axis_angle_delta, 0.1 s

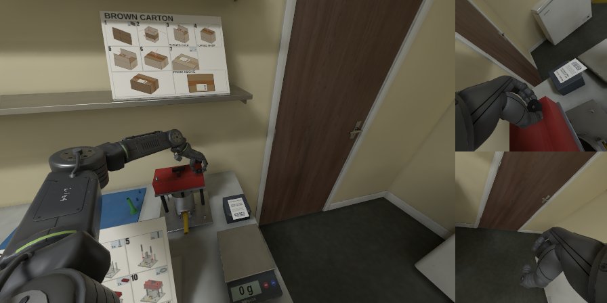R 493 -271 434, 0 0 -100, 100 0 0, 17, tips 14 19 90, 14 60 91, 5 37 63, -9 34 55, -18 33 50. L 566 450 255, -3 2 -100, -82 58 4, 21, tips 15 -23 104, 20 -57 105, 5 -57 105, -8 -33 50, -18 -33 45. Base. Head 30 31. Camera 131 43 713, 74 43 -52, 50 -87 0

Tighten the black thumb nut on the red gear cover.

right position: 0.0 0.1 0.0; gripper: 1.6; thumb: 0.0 0.0 0.0; index: 0.0 0.0 0.0; middle: 0.0 0.0 0.0; ring: 0.0 0.0 0.1; little: 0.0 0.0 0.0
left position: 0.1 -0.1 0.1; rotation: -0.06 -0.06 -1.00 24.6; gripper: 0.6; thumb: -0.1 -0.3 -0.1; index: 0.0 0.2 -0.1; middle: 0.0 0.2 -0.1; ring: 0.0 0.0 0.0; little: 0.0 0.0 0.0
base: 0.0 0.0 0.0
head: -0.1 0.0
